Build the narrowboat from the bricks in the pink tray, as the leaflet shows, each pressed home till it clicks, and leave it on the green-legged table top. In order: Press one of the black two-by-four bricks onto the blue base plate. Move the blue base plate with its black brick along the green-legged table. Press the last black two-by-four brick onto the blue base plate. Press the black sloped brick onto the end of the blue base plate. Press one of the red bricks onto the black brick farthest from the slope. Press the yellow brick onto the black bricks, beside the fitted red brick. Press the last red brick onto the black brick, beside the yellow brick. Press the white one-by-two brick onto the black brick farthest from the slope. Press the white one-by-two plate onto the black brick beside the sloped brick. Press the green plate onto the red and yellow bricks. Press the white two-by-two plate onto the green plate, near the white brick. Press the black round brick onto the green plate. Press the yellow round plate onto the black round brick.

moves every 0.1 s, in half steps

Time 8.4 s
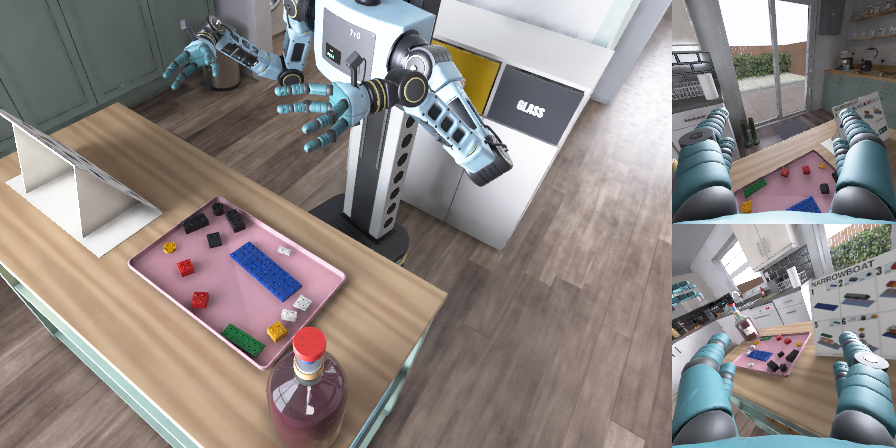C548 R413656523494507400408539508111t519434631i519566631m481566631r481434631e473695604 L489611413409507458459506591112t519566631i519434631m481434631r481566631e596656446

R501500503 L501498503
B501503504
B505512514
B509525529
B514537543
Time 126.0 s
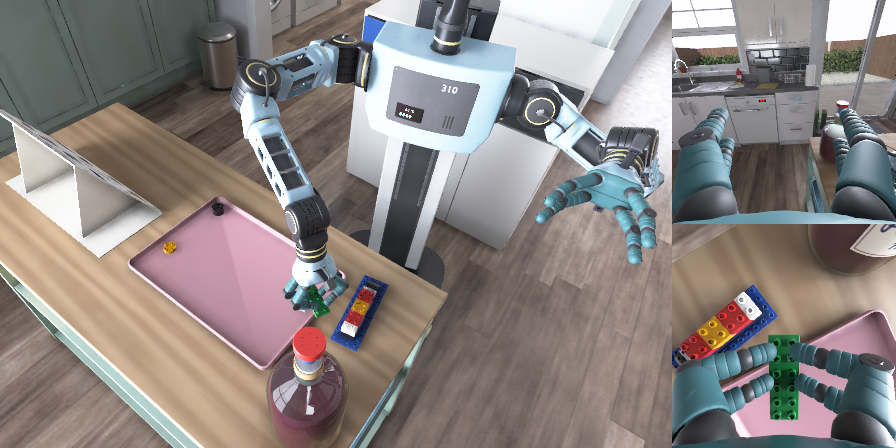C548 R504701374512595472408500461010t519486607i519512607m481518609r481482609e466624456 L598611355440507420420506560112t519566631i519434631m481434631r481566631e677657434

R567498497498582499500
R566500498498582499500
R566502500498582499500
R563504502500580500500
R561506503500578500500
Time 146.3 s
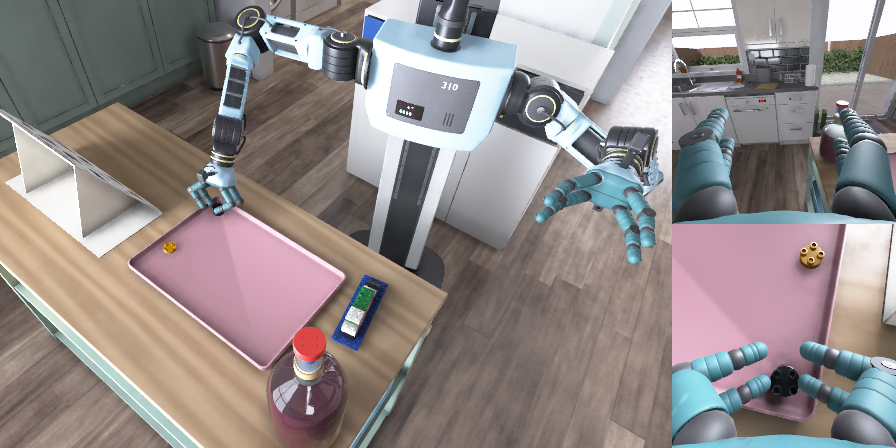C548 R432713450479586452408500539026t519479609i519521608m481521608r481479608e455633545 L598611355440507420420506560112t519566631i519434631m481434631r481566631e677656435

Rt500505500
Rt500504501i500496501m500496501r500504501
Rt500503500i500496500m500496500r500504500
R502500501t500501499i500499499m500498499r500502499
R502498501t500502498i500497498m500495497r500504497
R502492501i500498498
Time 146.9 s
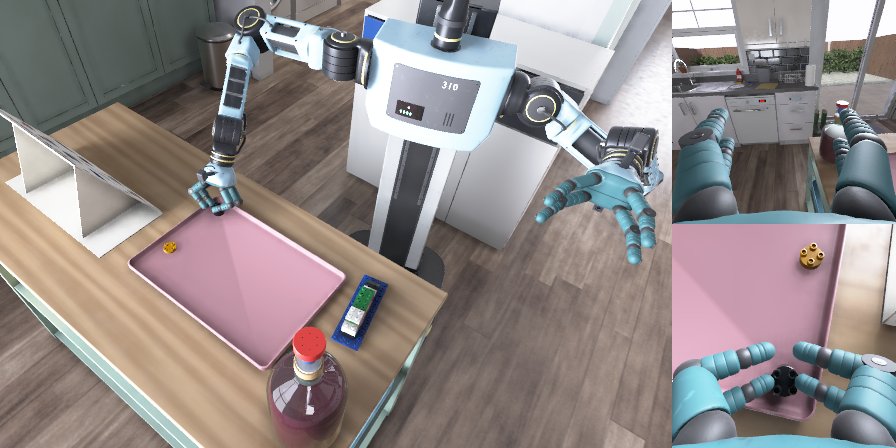C548 R432713450479586453408500539014t519485608i519515608m481518609r481482609e455633544 L598611355440507420420506560112t519566631i519434631m481434631r481566631e677656435

R502482501t500502499i500497498m500494497r500506497
R507462498
R516442491
R540430472i500499500e501502503
R566428454e488506479
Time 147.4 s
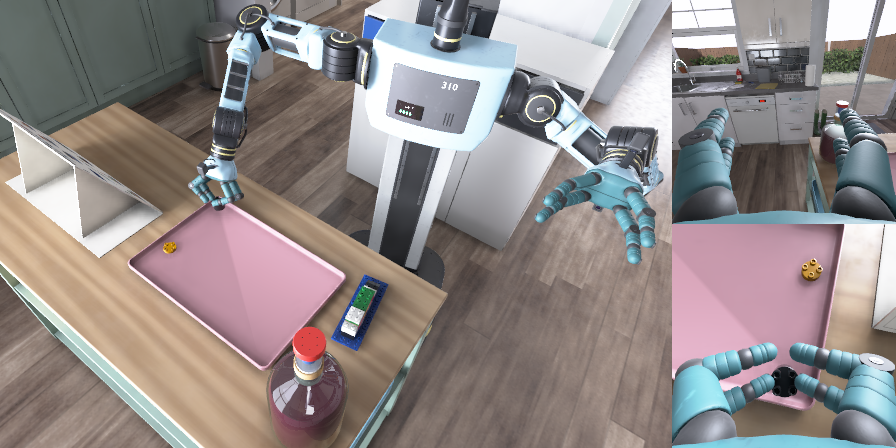C548 R433707449479586453408500539009t519487607i519513606m481518609r481482609e456633546 L598611355440507420420506560112t519566631i519434631m481434631r481566631e677656435

R589440436500502500500e473506456
R602454428
R609468422
R611478421
R614484420
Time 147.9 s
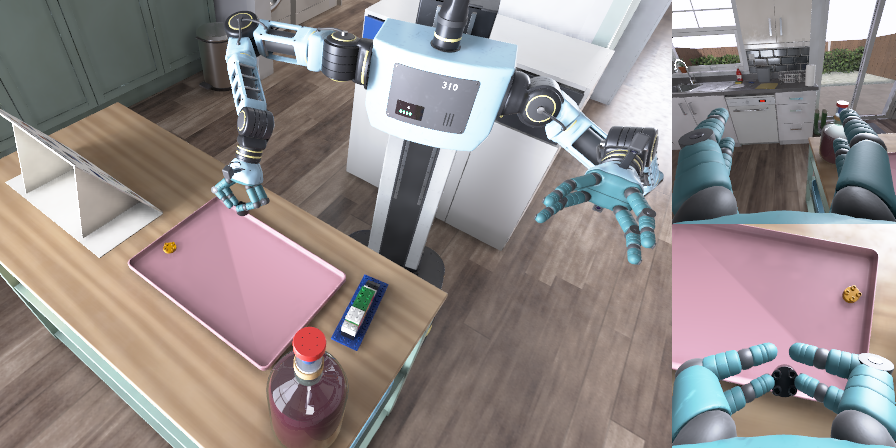C548 R453696434479586453408499540009t519487607i519512607m481518609r481482609e448633533 L598611355440507420420506560112t519566631i519434631m481434631r481566631e677656435

R616488421500502500500
R616492421
R616494421e486480340
R614496420e503480339
R614496420499500497500e520480339
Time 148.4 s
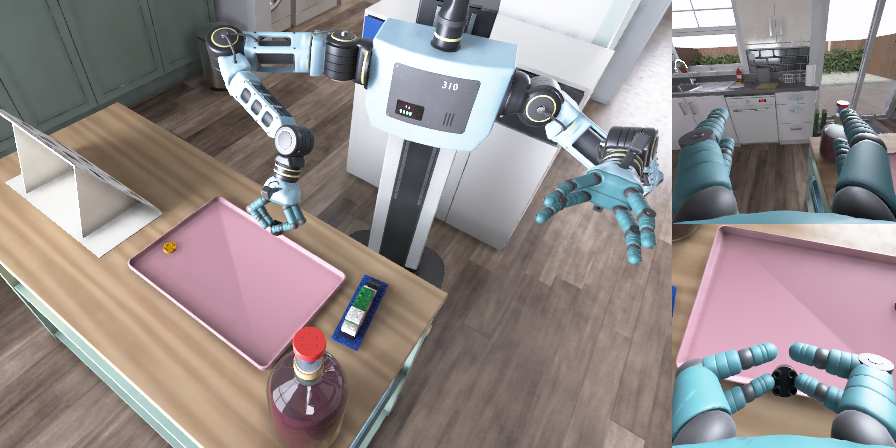C548 R476695417478586454409499541009t519487607i519512607m481518609r481483609e443629502 L598611355440507420420506560112t519566631i519434631m481434631r481566631e677656435

R613498422
R615498422498502499500
R616498421
R616498421
R616500421e583504375
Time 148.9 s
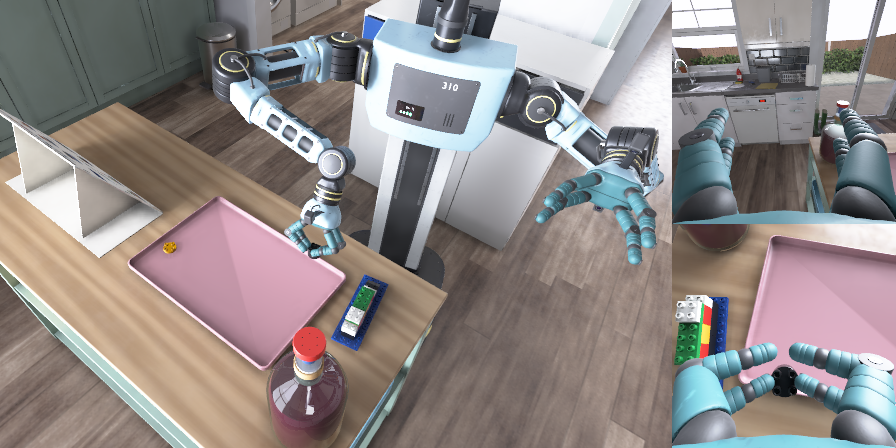C548 R499695401477586454410499543009t519487607i519512607m481518609r481483609e453628471 L598611355440507420420506560112t519566631i519434631m481434631r481566631e677656435

R613502422499500497500e589506388
R613504424e594508400
R607508426
R591512437498500499500
R571518451
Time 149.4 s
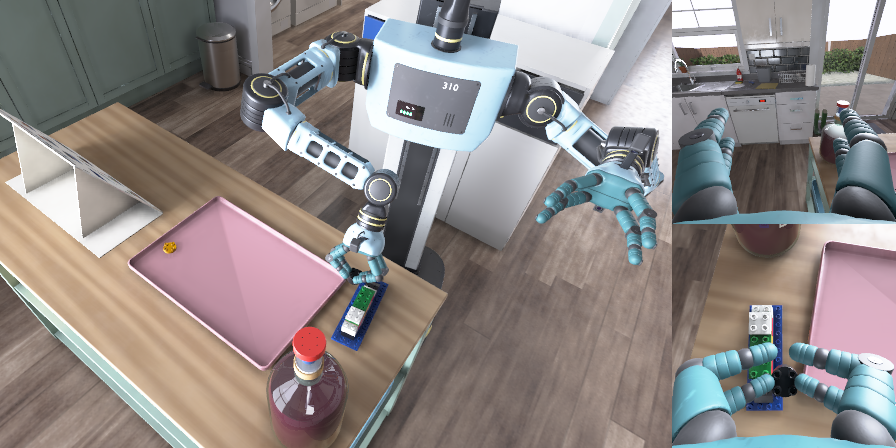C548 R521696385478586454410499543009t519487607i519512607m481518609r481483609e472629451 L599611355440507420420506560112t519566631i519434631m481434631r481566631e677656435

R542514471
R520508486498500499500
hold
hold
hold
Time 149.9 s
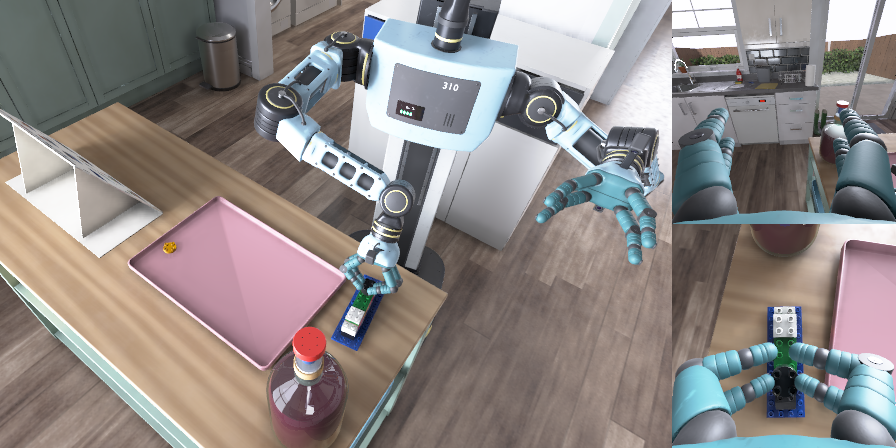C548 R527698381477586454410500544009t519487607i519512607m481518609r481483609e477631447 L598611355440507420420506560112t519566631i519434631m481434631r481566631e677656435

hold
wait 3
R496500505
R494500504
hold
hold
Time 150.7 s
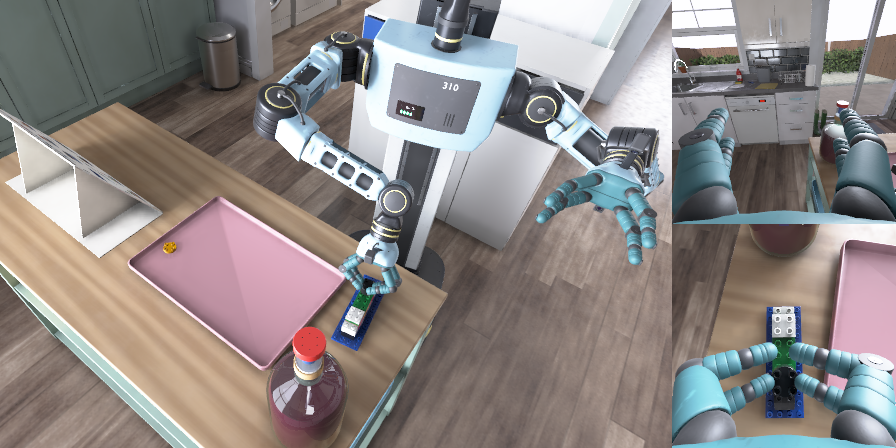C548 R527698381478586454410500543009t519487607i519512607m481518609r481483609e477631447 L598611355440507420420506560112t519566631i519434631m481434631r481566631e677656435

hold
R499498502
hold
R499502502501500498500
R498506499505500498500
R497510497
R497510497
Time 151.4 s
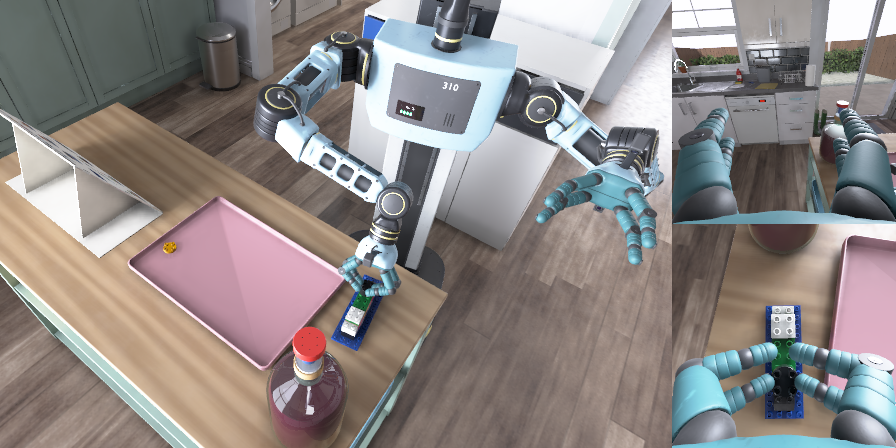C548 R526699381478587456410500543009t519487607i519512607m481518609r481483609e477632447 L598611355440507420420506560112t519566631i519434631m481434631r481566631e677656435

R498508499
hold
R499502502
R502502501
R501502503
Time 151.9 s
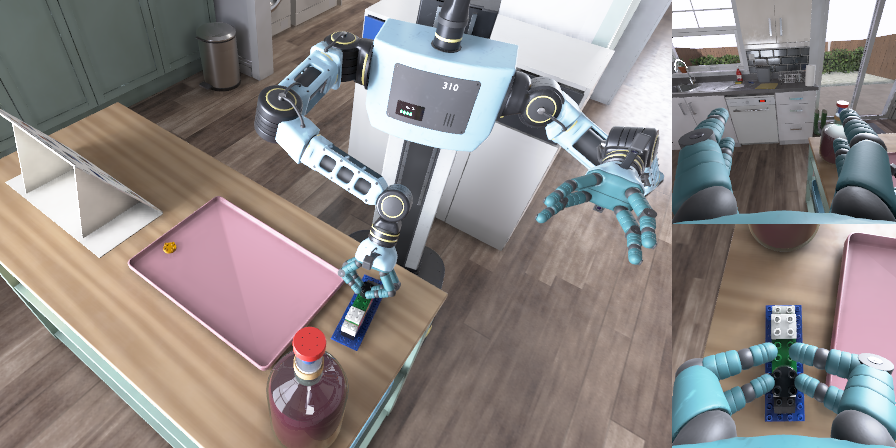C548 R526700380478587456410500543009t519487607i519512607m481518609r481483609e477632447 L598611355440507420420506560112t519566631i519434631m481434631r481566631e677656435

R500502506
hold
R494502504
R495504502
R496510501
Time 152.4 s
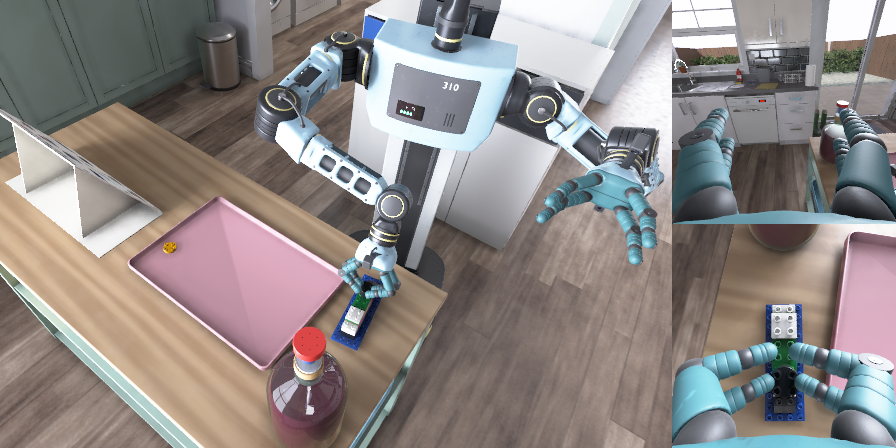C548 R526700381479587456410500543009t519487607i519512607m481518609r481482609e477632447 L599611355440507420420506560112t519566631i519434631m481434631r481566631e677656435

R497514501
R499520502
R499520502
hold
R499510502r500505498
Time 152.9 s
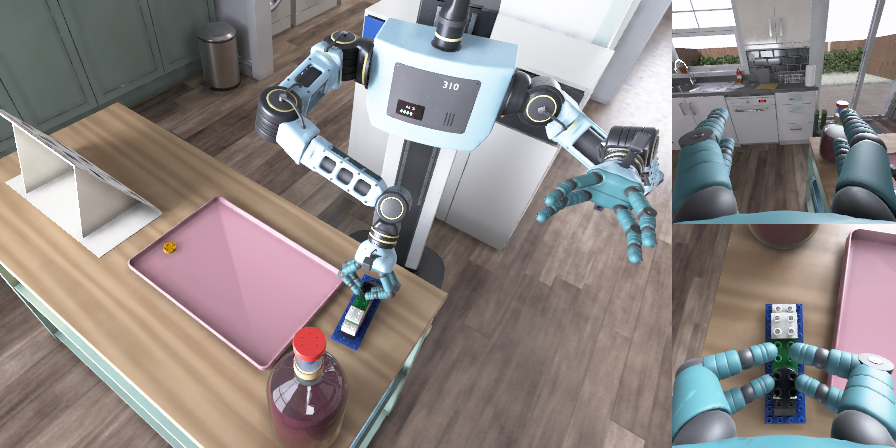C548 R526702381479587456410500543009t519487607i519512607m481518608r481483608e478633447 L599611355440507420420506560112t519566631i519434631m481434631r481566631e677656435

R499502504
R499498504
hold
hold
hold
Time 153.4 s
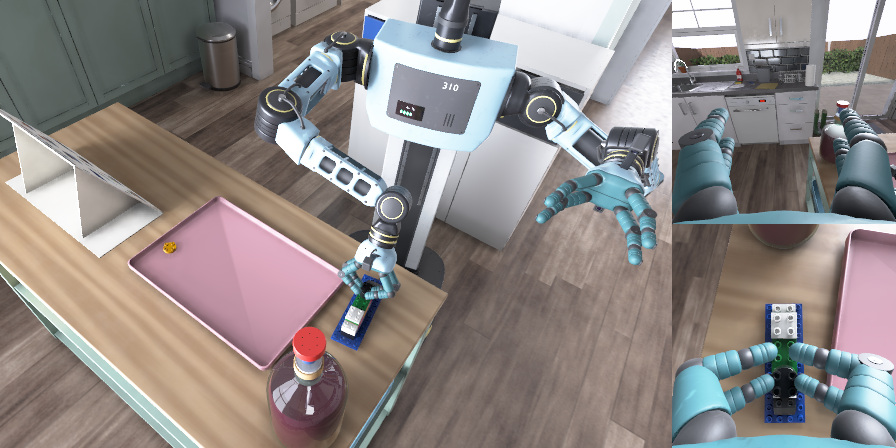C548 R526701381478587456410500543009t519487607i519512607m481518609r481482609e477633447 L598611355440507420420506560112t519566631i519434631m481434631r481566631e677656435

R499498502t500499501i500501501m500495498r500505498
R499496502t500495501i500505502m500500499r500500499
R499494502t500491502i500510502m500504500r500495500
R499492502t500490501i500511502m500506500r500494500
R499486502r500494500
R499480502t500497500
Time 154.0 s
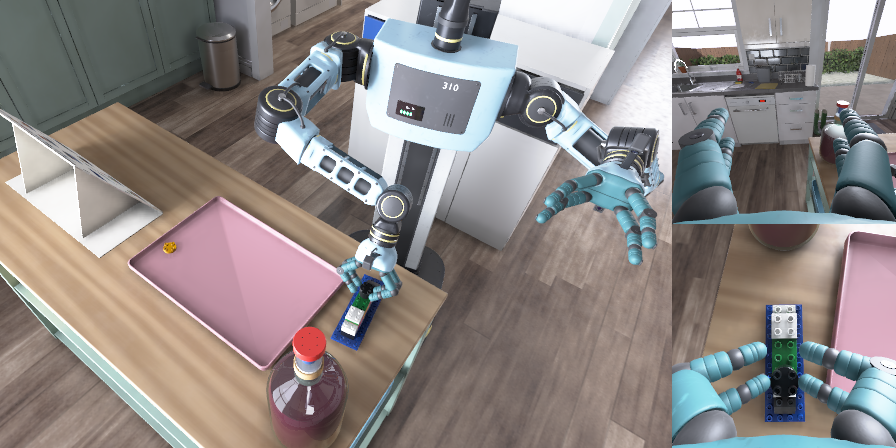C548 R526700381478587456410500543029t519477609i519522609m481523609r481477609e477633447 L599611355440507420420506560112t519566631i519434631m481434631r481566631e677656435

R499470502
R494462504
R475460510500504500500
R449466518500510500500
R416474527500518500500
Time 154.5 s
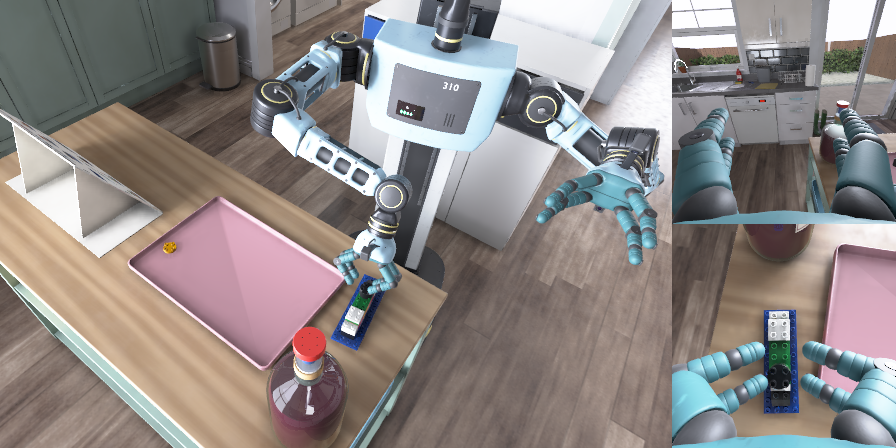C548 R523694382478587456411500545031t519476609i519524609m481524609r481476609e474629449 L599611355440507420420506560112t519566631i519434631m481434631r481566631e677656435

R392482535497524501500
R374488542497528501500
R369492544497530501500
R367494545499530502500
R367496545499530502500e439488574
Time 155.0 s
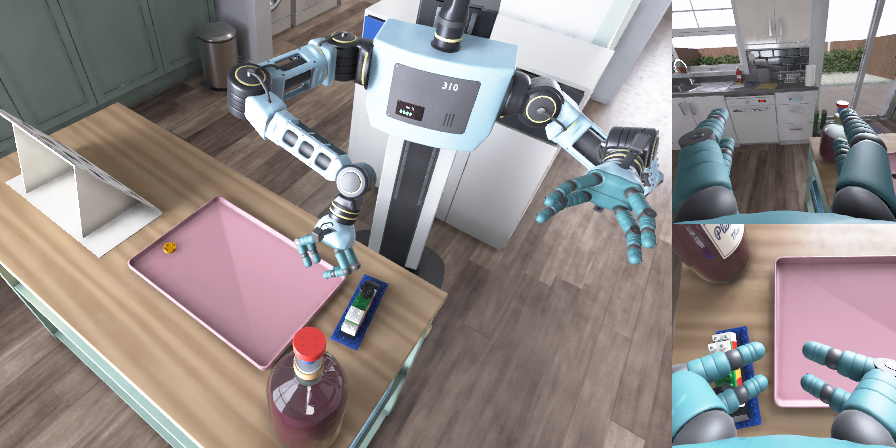C548 R502691388471586459419501559031t519476609i519524609m481524609r481476609e460628461 L598611355440507420420506560112t519566631i519434631m481434631r481566631e677656435

R367498545499530504500
R367498545499530504500
R367498545499530502500
R367500545499530502500
R367502545499530502500
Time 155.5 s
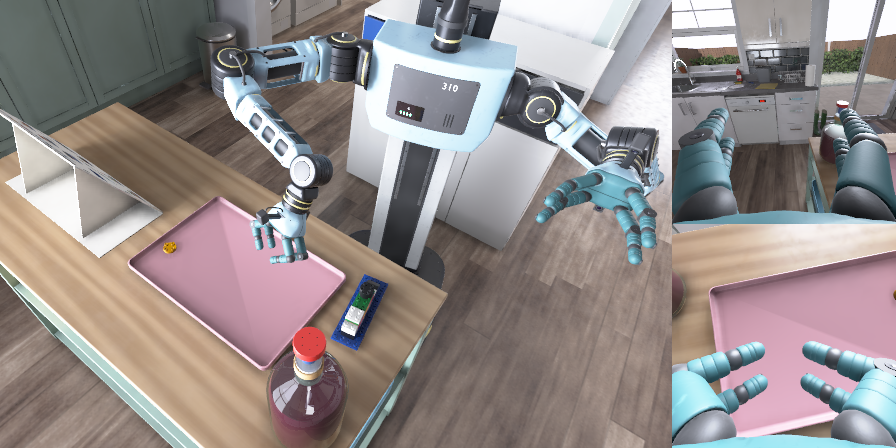C548 R472691398461586466434500575031t519476609i519524609m481524609r481476609e450627477 L598611355440507420420506560112t519566631i519434631m481434631r481566631e677656435

R367502545499530504500
R367502545499530504500
R369502546499530504500e482500562
R369504546499530504500
R369506546499530504500
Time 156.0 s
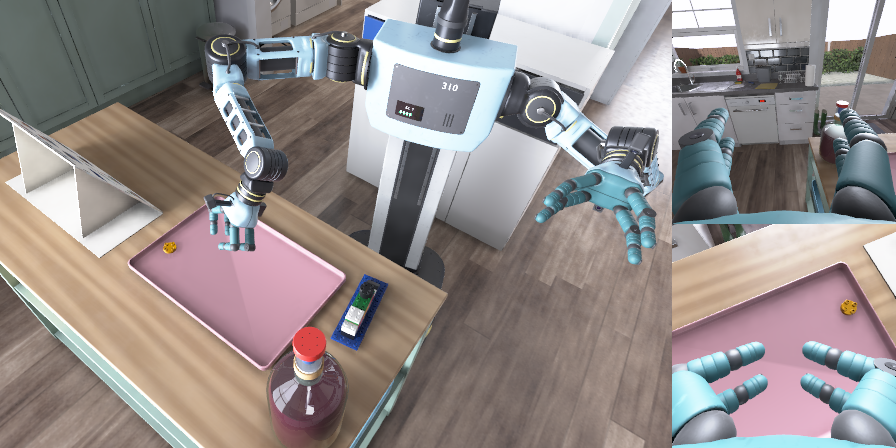C548 R445691407454585474451500587031t519476609i519524609m481524609r481476609e445628491 L598611355440507420420506560112t519566631i519434631m481434631r481566631e677656435

R369510546499530504500
R369514546499528504500
R370520547499528504500
R373528546499528504500
R383546543499528504500
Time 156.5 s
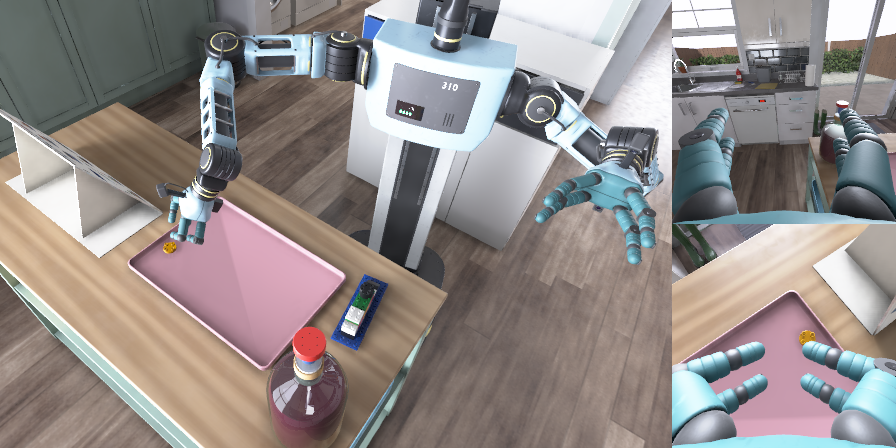C548 R418695416448584483470500595031t519476609i519524609m481524609r481476609e443630499 L598611355440507420420506560112t519566631i519434631m481434631r481566631e677656435

R397562537499524502500
R424570528499518502500
R453568517e502514475
R480550508
R494526504499502502500
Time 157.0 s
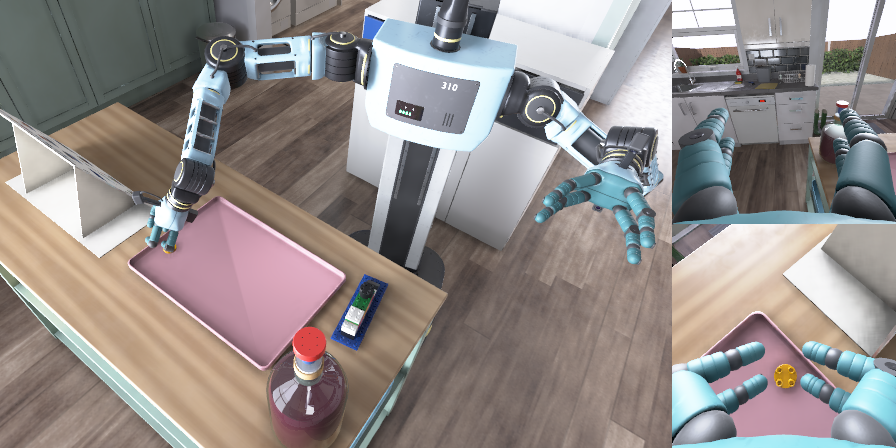C548 R403708421446583490481500598031t519476609i519524609m481524609r481476609e444633497 L598611355440507420420506560112t519566631i519434631m481434631r481566631e677656435

hold
hold
hold
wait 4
R504498499
hold
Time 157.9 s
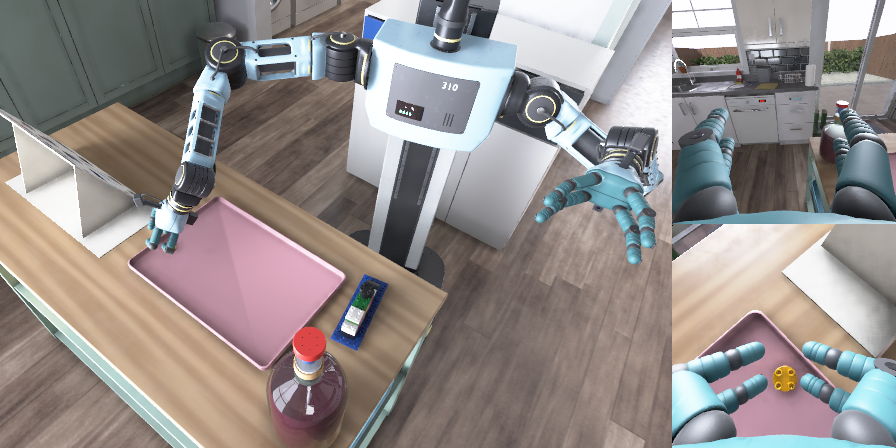C548 R403709421445583490482500598031t519476609i519524609m481524609r481476609e444633497 L598611355440507420420506560112t519566631i519434631m481434631r481566631e677656435

hold
hold
hold
R506512502
R508524503
R508534503
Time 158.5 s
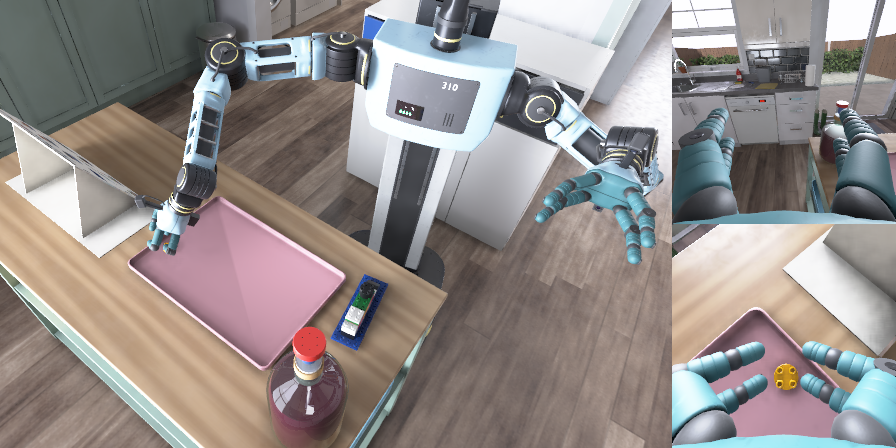C548 R404710421445583490482500598031t519476609i519524609m481524609r481476609e444633496 L598611355440507420420506560112t519566631i519434631m481434631r481566631e677656435

R505534504
R503528503
R504520501t500506500i500495500m500495500r500506500
Rt500510500r500510500
R501504503t500505500i500495500m500495500r500505500
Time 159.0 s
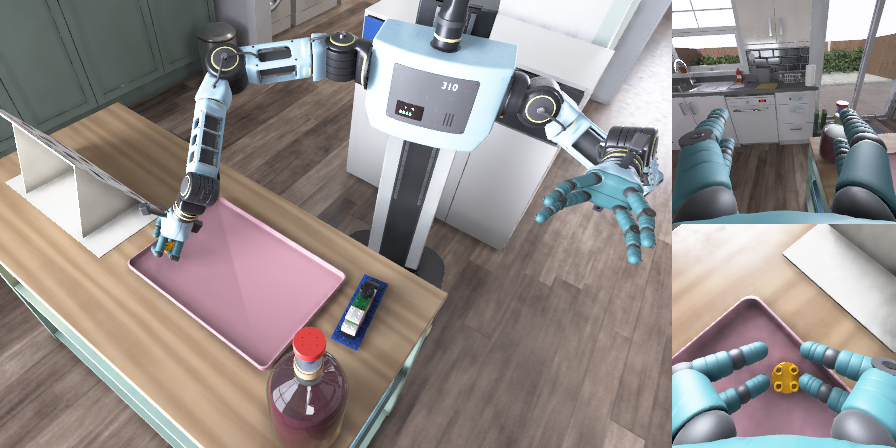C548 R405716421445583490482500598024t519481609i519521609m481521609r481480609e444635495 L598611355440507420420506560112t519566631i519434631m481434631r481566631e677656435

Rt500505500i500495500m500495500r500505500
R499500502i500495500m500501500r500499500
Rt500501500i500499500m500499500r500501500
Rt500501499i500498498m500497498r500504498
Rt500501498i500498497m500495497r500505497
R499498502t500503498i500496497m500494497r500506497
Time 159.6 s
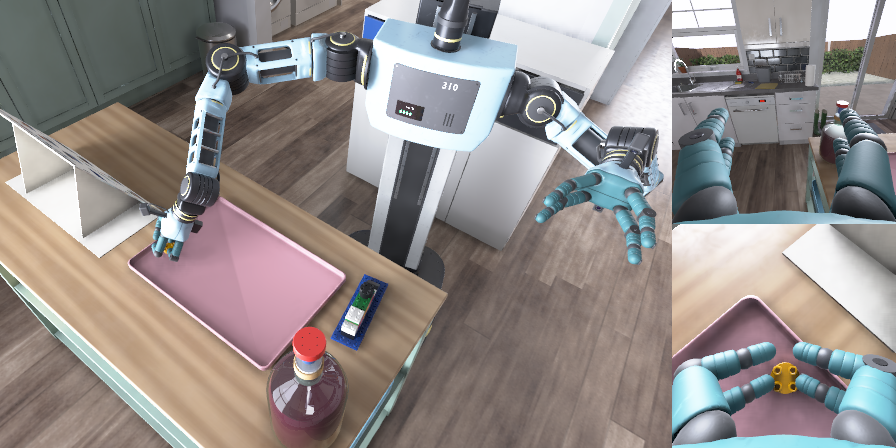C548 R405716421445583490482500598013t519486608i519515607m481519609r481483609e444635494 L598611355440507420420506560112t519566631i519434631m481434631r481566631e677656435

R499492502t500502499i500497499r500505498
R501482503
R506458500
R516436497500498500500
R538416488500492500500r500506497
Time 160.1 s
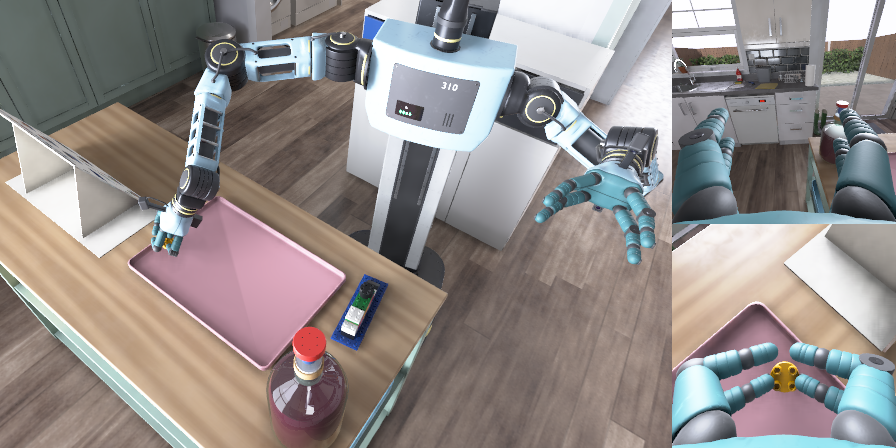C548 R406709421445583489481500598009t519487607i519513607m481519609r481483609e444634496 L598611355440507420420506560112t519566631i519434631m481434631r481566631e677656435

R564412481500486500500
R594420470500478500500
R613436464502474501500
R625454460502472501500e501486479
R630468458500472500500e503488467
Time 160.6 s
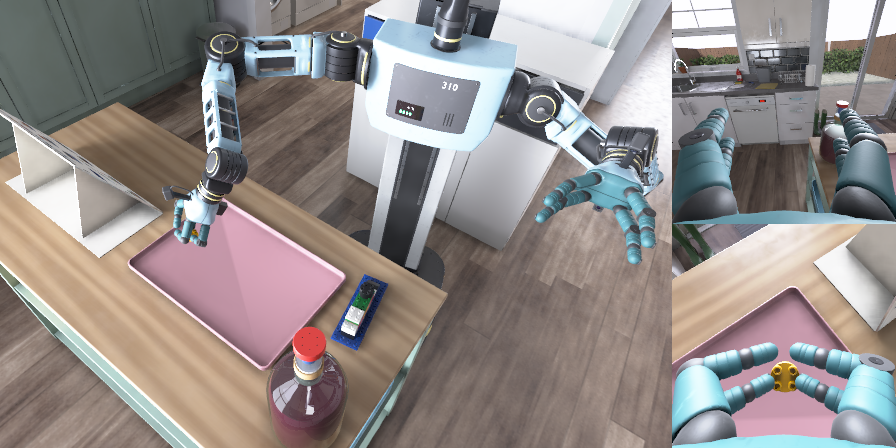C548 R425696414447583481466500594009t519487607i519513607m481519609r481483609e444630498 L598611355440507420420506560112t519566631i519434631m481434631r481566631e677656435

R635478457500470500500e509488458
R635484457500470500500e509492450
R636488458501470498500e511494446
R636492460501470498500e515496440
R636494460501470498500e520494433
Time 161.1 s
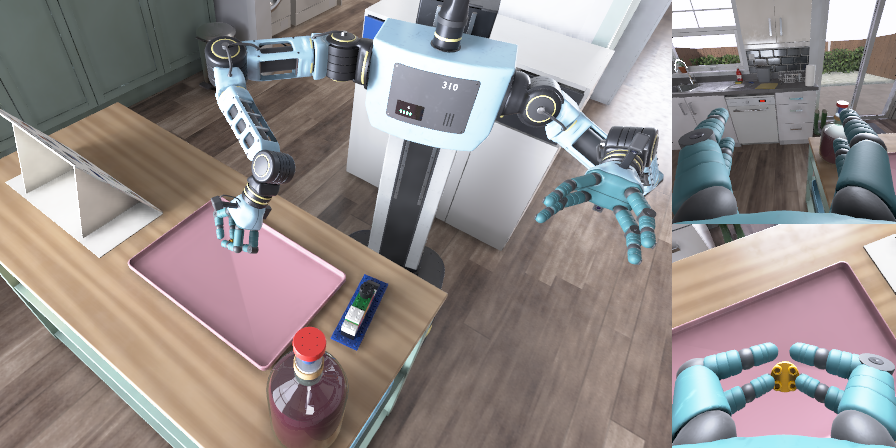C548 R453693405452583471448500585009t519487607i519513607m481519609r481483609e445628489 L598611355440507420420506560112t519566631i519434631m481434631r481566631e677656435

R634496459500470500500e523496430
R634496459500468500500e529498425
R634496459498468499500e537498422
R636498460499470497500
R634498459501470498500
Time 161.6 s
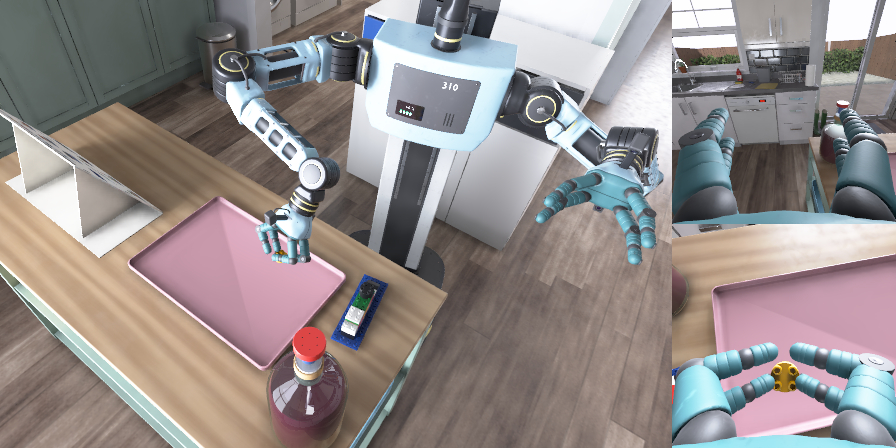C548 R480692396459583461431500572009t519487607i519513607m481519609r481483609e451628474 L598611355440507420420506560112t519566631i519434631m481434631r481566631e677656435

R636500460501470498500
R635502462500470500500
R635502462498470499500
R633502461498470499500
R631504462499470497500e573504433
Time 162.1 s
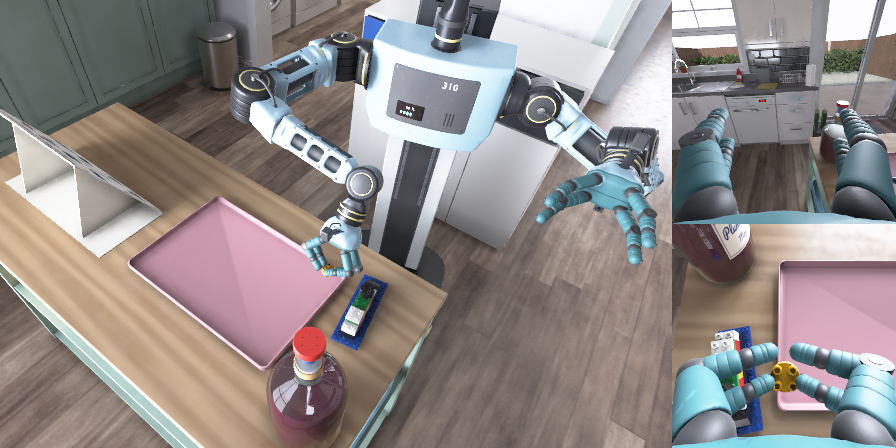C548 R507693387468583454418499557009t519487607i519513607m481519609r481483609e463629458 L598611355440507420420506560112t519566631i519434631m481434631r481566631e677656435

R625510464501470498500
R609514469499474497500
R585518477498480499500
R552514487498488499500
R525508494
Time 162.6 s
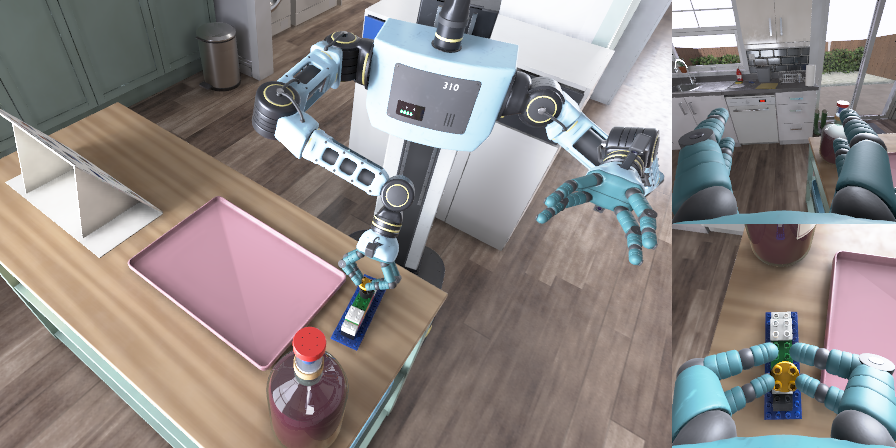C548 R526696382475583450410499544009t519487607i519513607m481519609r481483609e476631448 L599611355440507420420506560112t519566631i519434631m481434631r481566631e677656435

hold
hold
R499500504
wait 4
R497500503
R495500502
hold
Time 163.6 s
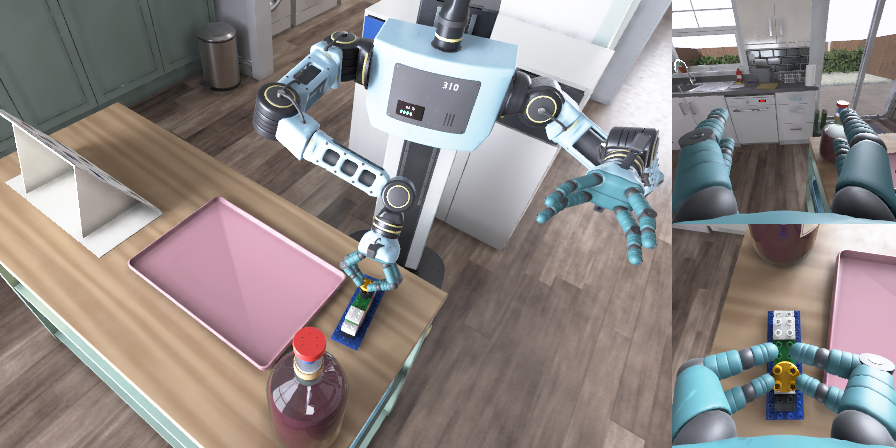C548 R527696382475583450410500544009t519487607i519513607m481519609r481483609e477631447 L598611355440507420420506560112t519566631i519434631m481434631r481566631e677656435

hold
hold
R499502502513496494500
R499504502526494488500
R499508502526494488500
R499508502
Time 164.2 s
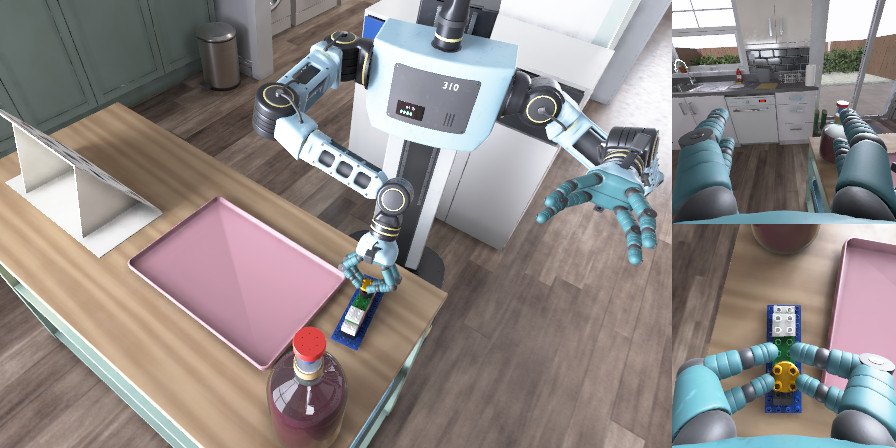C548 R527697382480588458409499541009t519487607i519513607m481519609r481483609e476631448 L598611355440507420420506560112t519566631i519434631m481434631r481566631e677656435

R499510502
hold
R499506502
hold
R500504500
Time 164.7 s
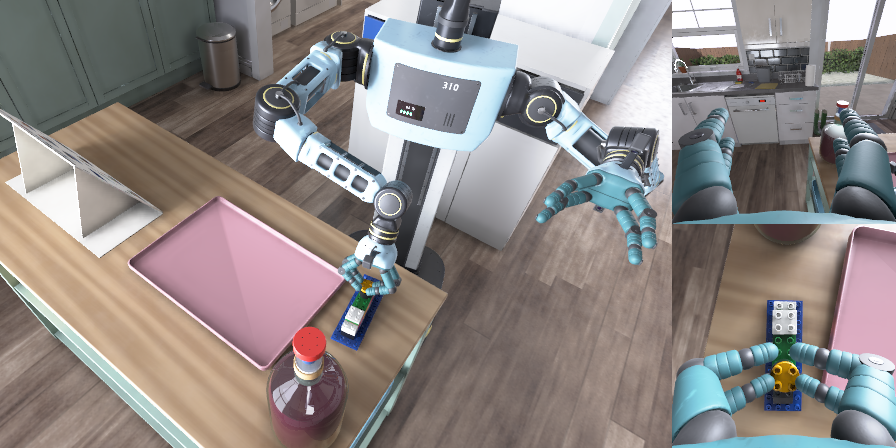C548 R527699382482590460409499541009t519487607i519513607m481519609r481483609e476632448 L599611355440507420420506560112t519566631i519434631m481434631r481566631e677656435

R501502503
R502502505
R500502506
R496502505
R494502504
